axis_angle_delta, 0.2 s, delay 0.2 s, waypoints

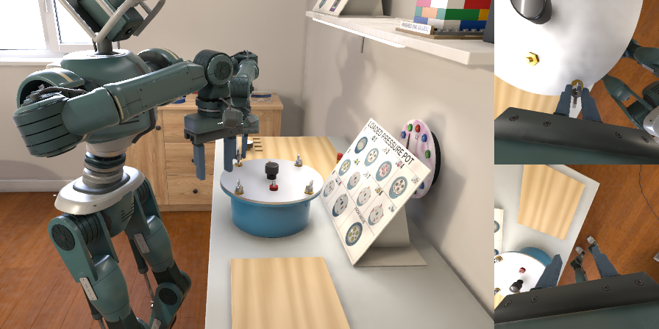R 444 -202 294, 0 0 -100, -51 -86 0, 58. L 336 189 169, -1 0 -100, -85 -53 1, 19. Base. Camera 787 -902 635, -33 86 -39, 93 37 1

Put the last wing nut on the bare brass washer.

right position: 0.0 0.0 0.1
left position: 0.0 0.0 -1.3; rotation: -0.42 -0.56 0.71 0.7; gripper: 0.0
base: 0.0 0.0 0.0
